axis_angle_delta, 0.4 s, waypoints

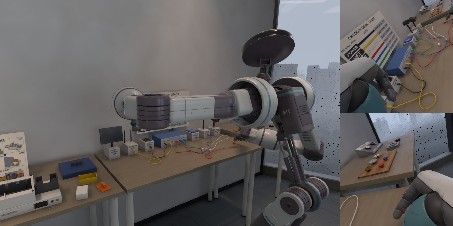R 591 -444 856, 77 -6 -64, -11 -99 -4, 9, tips 22 37 153, 23 78 155, 8 54 93. L 595 492 1086, 14 -10 -98, -60 78 -17, 9, tips 24 -38 133, 26 -80 135, 9 -54 93. Base. Camera -558 1058 1425, 81 -56 -18, -57 -82 0

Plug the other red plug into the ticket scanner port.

right position: 2.3 -1.3 -1.7; rotation: -0.70 -0.63 0.34 0.1; gripper: 0.9; thumb: 0.0 0.0 0.0; index: 0.0 0.1 0.0; middle: 0.0 0.0 0.0
left position: 0.0 0.0 0.0; thumb: 0.0 0.1 0.0; index: -0.1 0.0 0.0; middle: 0.0 0.0 0.0
base: 0.0 0.0 0.0
